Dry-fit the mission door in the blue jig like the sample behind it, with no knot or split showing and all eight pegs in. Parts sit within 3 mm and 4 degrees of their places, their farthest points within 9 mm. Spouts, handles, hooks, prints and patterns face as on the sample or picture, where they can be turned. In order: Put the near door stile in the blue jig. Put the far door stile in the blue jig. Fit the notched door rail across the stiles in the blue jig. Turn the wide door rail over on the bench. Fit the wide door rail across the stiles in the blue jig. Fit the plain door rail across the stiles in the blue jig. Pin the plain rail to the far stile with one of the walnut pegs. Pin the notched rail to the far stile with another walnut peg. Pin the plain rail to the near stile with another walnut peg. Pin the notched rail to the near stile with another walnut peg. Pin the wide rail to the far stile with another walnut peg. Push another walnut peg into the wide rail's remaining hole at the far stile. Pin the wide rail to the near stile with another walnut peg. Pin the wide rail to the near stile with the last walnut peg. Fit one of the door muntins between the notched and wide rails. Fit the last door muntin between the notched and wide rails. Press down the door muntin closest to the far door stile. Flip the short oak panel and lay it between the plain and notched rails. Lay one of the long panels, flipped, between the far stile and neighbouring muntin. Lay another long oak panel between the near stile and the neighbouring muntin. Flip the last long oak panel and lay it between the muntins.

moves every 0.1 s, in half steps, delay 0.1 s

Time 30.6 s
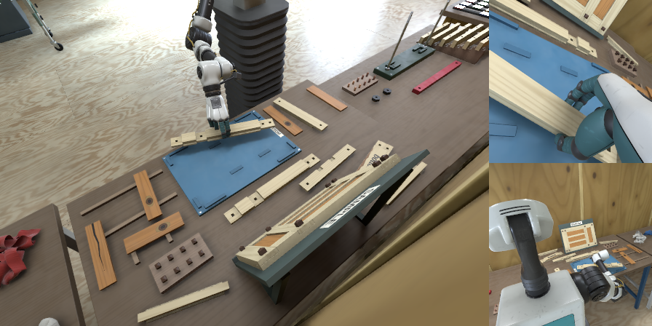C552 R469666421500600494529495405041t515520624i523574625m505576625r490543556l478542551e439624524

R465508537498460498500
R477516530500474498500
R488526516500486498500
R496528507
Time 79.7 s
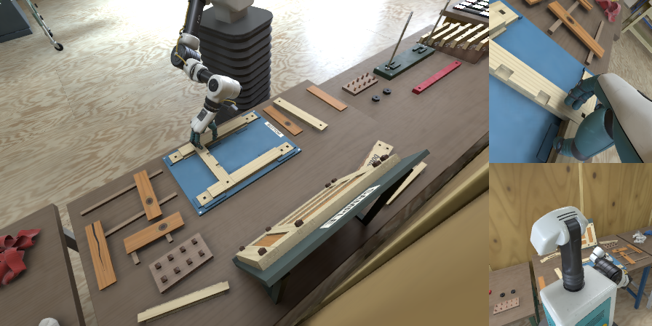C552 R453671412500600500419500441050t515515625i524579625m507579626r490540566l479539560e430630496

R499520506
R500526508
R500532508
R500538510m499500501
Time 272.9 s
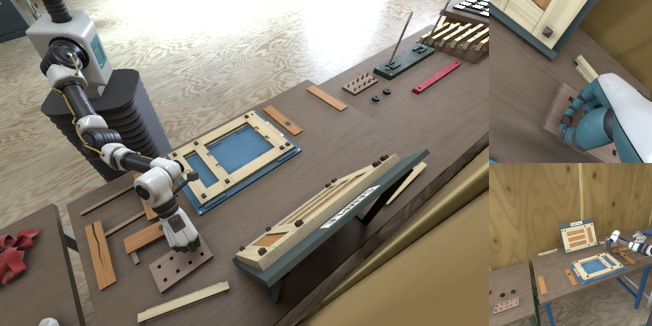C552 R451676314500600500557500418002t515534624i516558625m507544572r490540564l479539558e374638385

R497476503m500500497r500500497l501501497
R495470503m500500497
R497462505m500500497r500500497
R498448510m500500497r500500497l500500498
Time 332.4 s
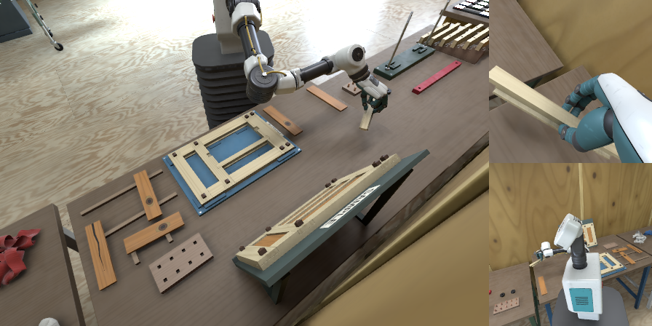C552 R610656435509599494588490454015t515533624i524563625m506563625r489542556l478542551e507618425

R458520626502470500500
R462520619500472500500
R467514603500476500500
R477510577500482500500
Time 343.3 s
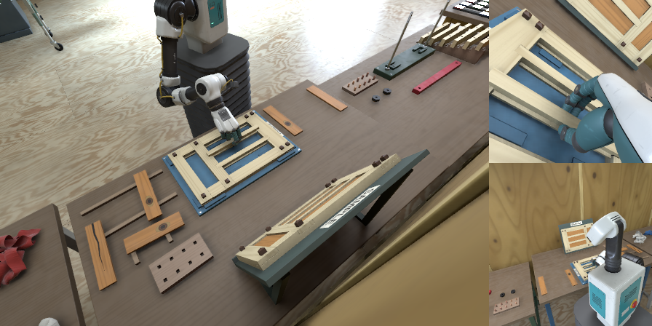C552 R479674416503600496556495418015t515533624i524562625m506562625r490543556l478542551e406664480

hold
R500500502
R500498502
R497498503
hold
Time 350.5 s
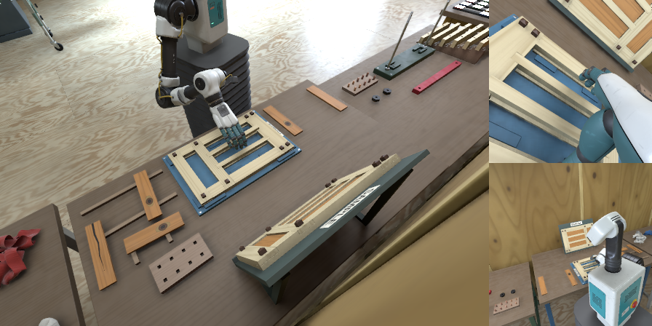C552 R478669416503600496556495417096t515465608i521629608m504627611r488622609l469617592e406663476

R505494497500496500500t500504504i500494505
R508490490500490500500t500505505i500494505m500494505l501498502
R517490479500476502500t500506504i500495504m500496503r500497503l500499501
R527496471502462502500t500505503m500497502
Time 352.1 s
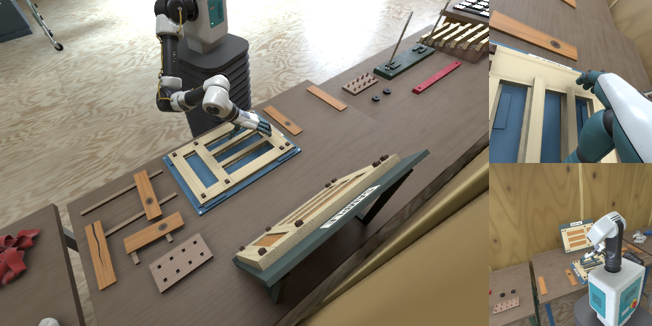C552 R495668416500600500597500525096t515472614i521621615m504622616r488622612l471619591e417651454

R504502558498452502500
R500510549500466502500
R498518530502482500500
R499526516
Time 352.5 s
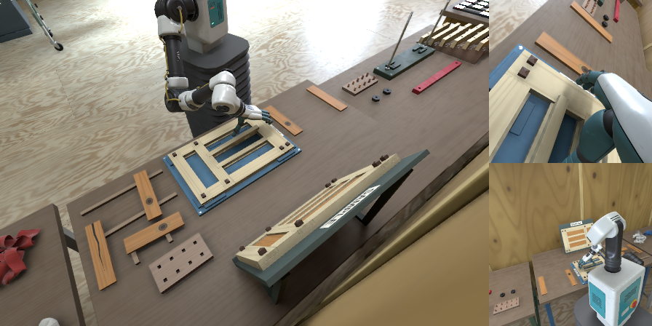C552 R496670427499600498582502557096t515472614i521621615m504622616r488622612l471619591e423655458

R499520504500498500500
hold
R500498502
hold
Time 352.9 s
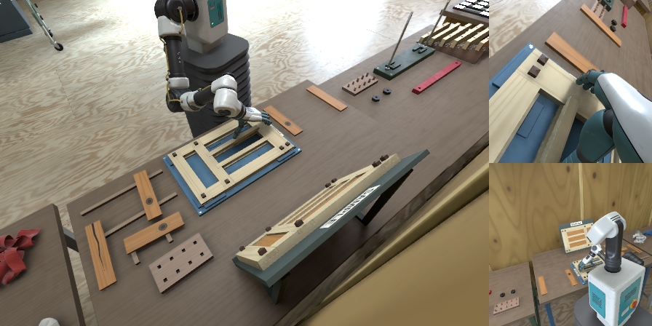C552 R496674428499600499581502559096t515472614i521621615m504622616r488622612l471619591e423656459

hold
hold
R500504502
R500512502502502498500
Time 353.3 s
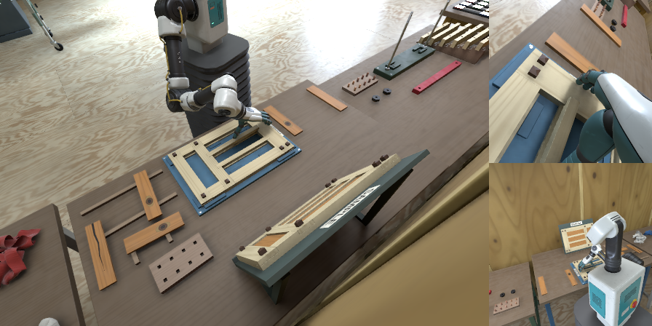C552 R495674428499600499581502558096t515472614i521621615m504622616r488622612l471619591e423656459

R500516502503502497500
R498516502503500497500
R497520503
R497522503t500501500
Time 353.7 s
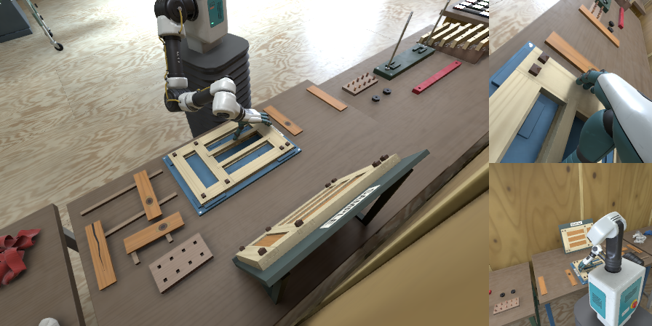C552 R496676428502600500581498558096t515472614i521621615m504622615r488622612l471619591e421656459

R497522503499500504500
R497524503499500506500m500499502
R499526506498500508500
R499528506m500497503
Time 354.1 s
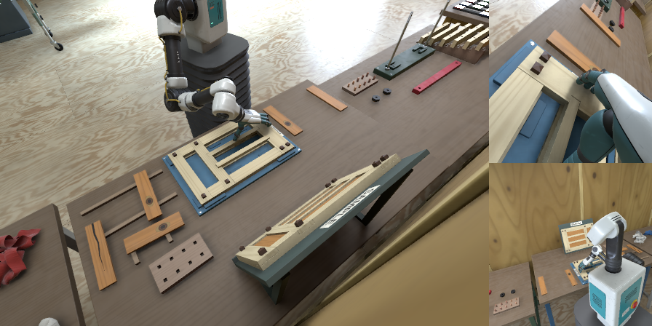C552 R495676428502600499581499558096t514472614i521621614m504624614r488622612l471619591e421656460

R499530504498500508500
R497532503498500510500t502500500m501497504
Ri500499500m501496505
R497532503
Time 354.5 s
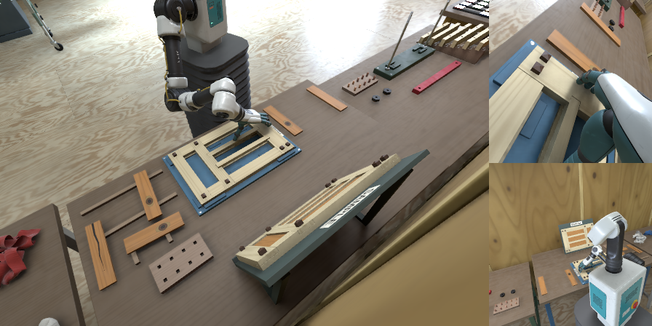C552 R495677428502600498582499558096t514472614i521622614m503623613r488622612l471619591e422656461

Rt503500501
Rm501496506
Rt503501501m501496506
R497524503m501496506
R497512503
R500492502t503502500m501496505
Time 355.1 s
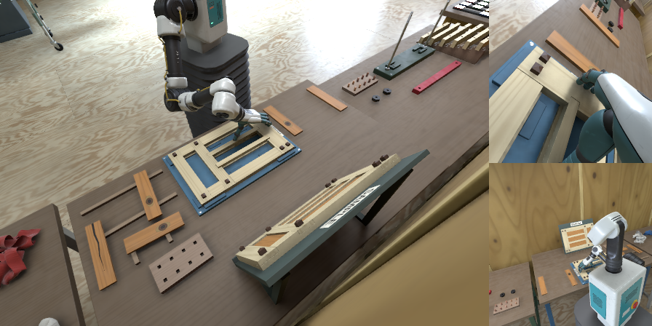C552 R496676428503600499582498558096t515471614i521621614m504622615r488622612l471619591e421656460

R502472502498500510500
R502458502499500506500t500501500m502495503
R501452504500500502500t498497499m500500499
R497464503500500500500m500502496
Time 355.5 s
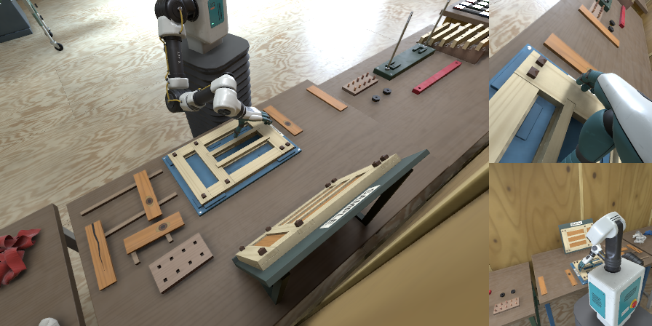C552 R496672428500600499582501558096t518477616i521621614m505619620r488622612l471619591e423655459

Rt498497499m499503496
R500494502
hold
Rm500501500
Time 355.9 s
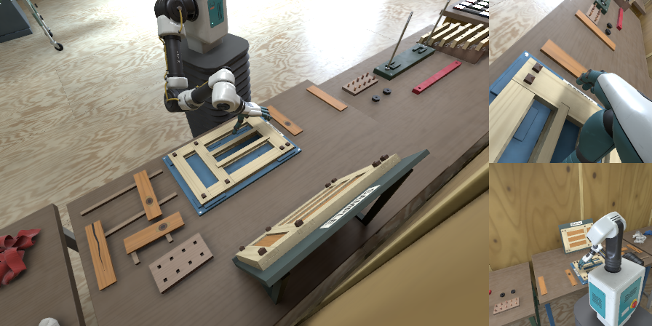C552 R496668428500600499582500558096t515472614i521621614m504621616r488622612l471618591e422654457

R502498500
R506500493
R514504481
R526508465500500502500
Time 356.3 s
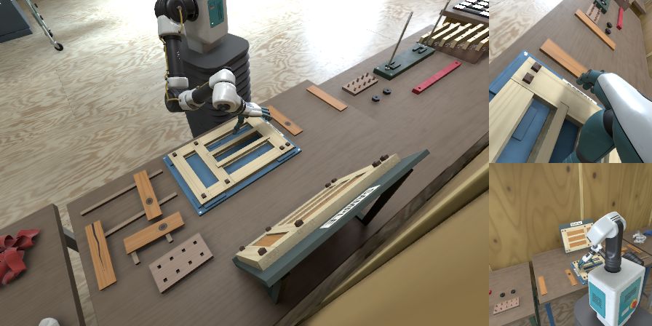C552 R496668427500600499582501558096t515472614i521621614m504622616r488622612l471619591e425654456

R537512451499500504500
R540514447
R535514452497500503500
R523516468
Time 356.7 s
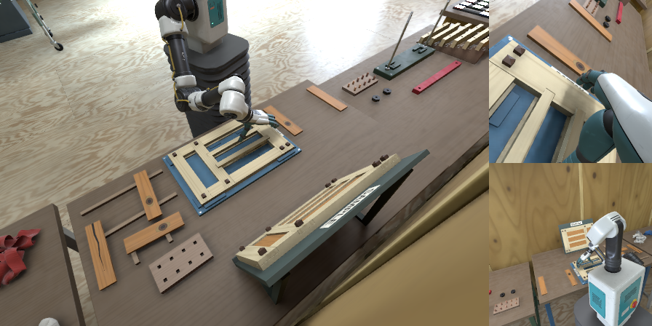C552 R502671419498600500582502558096t515472614i521621614m504622616r488622612l471619591e435652455

R511514486
R503510497
hold
hold
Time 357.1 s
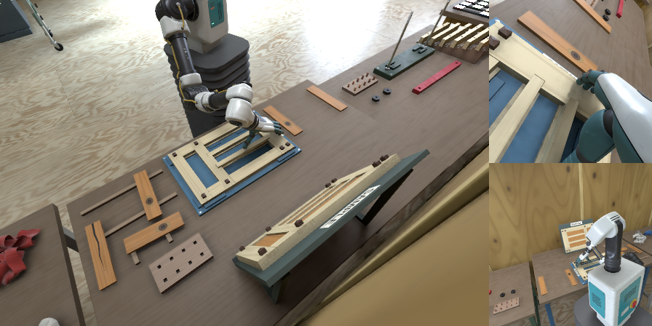C552 R506674414497600499582503558096t515472614i521621614m504622616r488622612l471618591e441650455

hold
R499504504498498498500
R497510503
R497514503501500496500
R497518505
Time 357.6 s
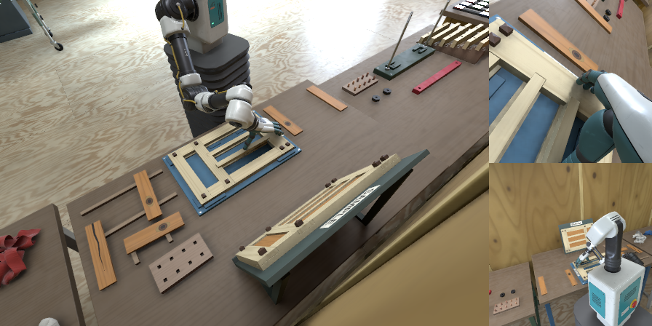C552 R506675414499600498581502558096t515472614i521621614m504622615r488622612l471618591e440651455

R495522505502500498500
R495524505t501501500
R497528505501500504500
R496530507498500508500t502501500m500498502
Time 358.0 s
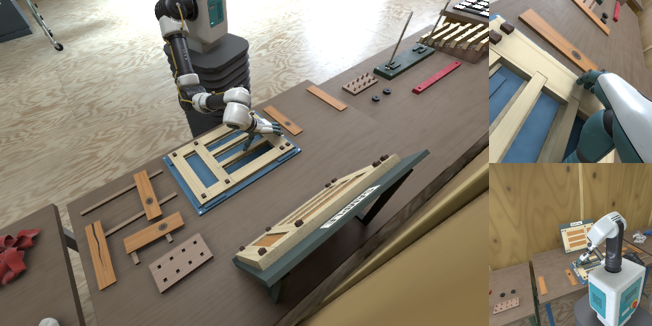C552 R505676414502600499581499558096t514472614i521621614m504623614r488622612l471618591e438651455

R496534507
R496536509500500510500t502500500
R496536507500500510500t503500500i501500500m501497504
Rm502496505
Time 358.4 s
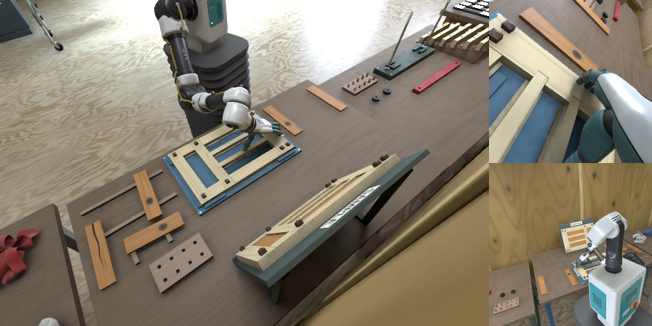C552 R505677414502600498581500558096t513472614i520621614m503624612r488622612l471618591e438651456

hold
Rt504500500i501500501m502496506
Rm502495506
R498528508t504500500m502495507
R499514506m502494507
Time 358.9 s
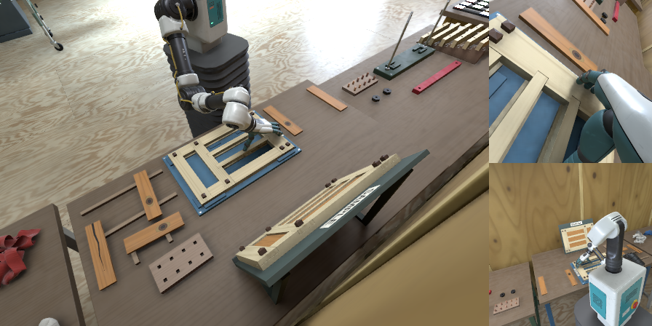C552 R505676414503600498581499558096t514472614i521622615m503623614r488622612l471618591e438651456

R499494504t505500500
R502474502500500510500
R500458502499500506500t501499500m503495503
R500450502500500502500t499499499m501499499
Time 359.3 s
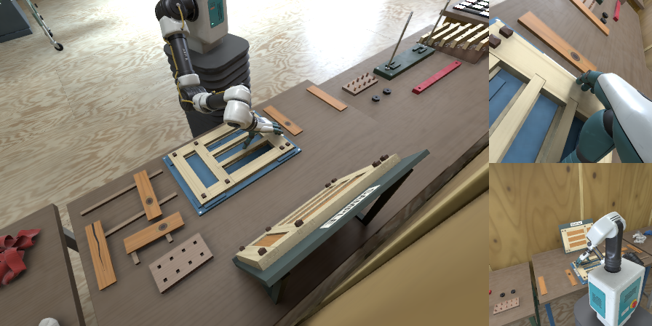C552 R506674414500600499582500558096t517473614i522621615m505619620r488622612l471618591e439651455

R497462503500500500500t498500499m499503496
R499480504t498500500
Rm499503497
R500496502
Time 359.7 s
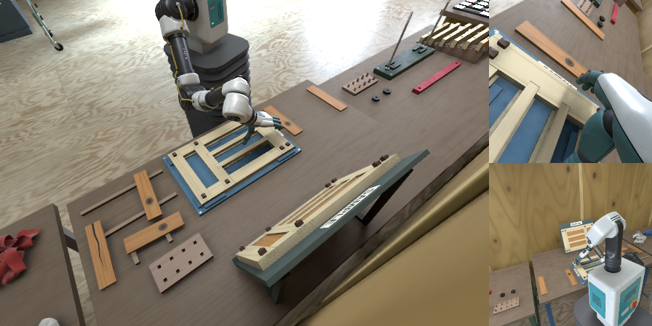C552 R505668414500600500581500558096t515473614i522621615m504621617r488622612l471618591e439649453

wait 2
Rt500501501i499498501m499493502r500498500
Rt501506504i496493505m499463502r499476506l501492507
Rt502510507i495488508m501433483r500437495l503459516
Rt500513508i495486508m502434462r502425469l507428498
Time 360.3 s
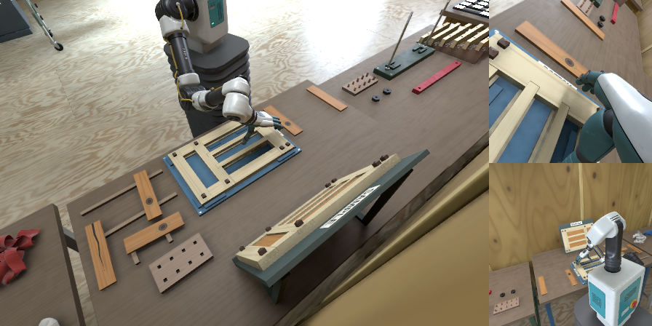C552 R505668414500600500581500558096t515474615i520620616m504611618r488617614l471617592e439649453

Rt500511506m502459459r503444451l507431465
Rt499507503r502477459l503461456
Rr501496480l501491470
Rm500499496l501500492
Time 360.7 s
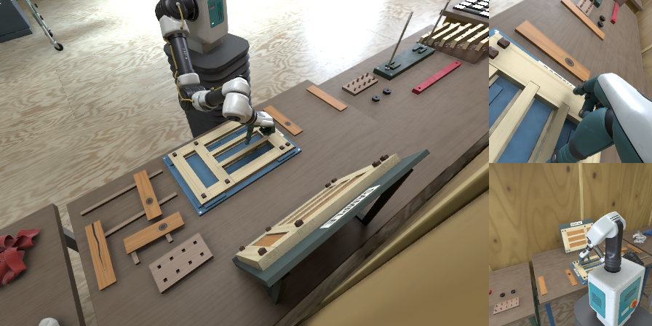C552 R505668414500600500582500558073t516487623i516604624m506545578r490540573l478539571e439649453

R500496502t499505501i499495501r500500498l501500496
R493492494500504500500t499511501i499488501
R485488484500510500500t500515501i500488501r500500499
R465490464500522500500t500513500
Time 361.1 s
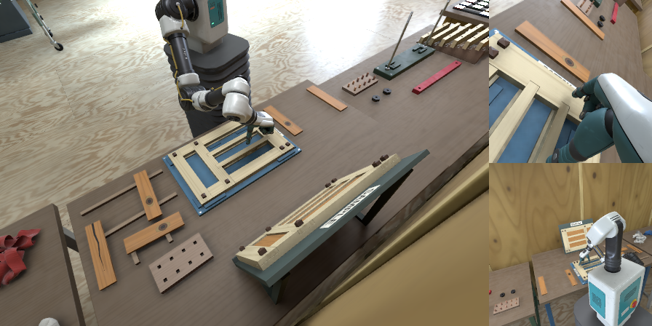C552 R505667413500600500582500557059t515496624i515595627m506544574r490540567l478539560e437648452

R447494443500536500500t500504500i500499499
R429496423500548500500t500509500i500493500m500500499r500500499l500500499
R419496411500554500500t500503500i500497500m500499500r500500499
R414496406500558500500t500504500m500499500
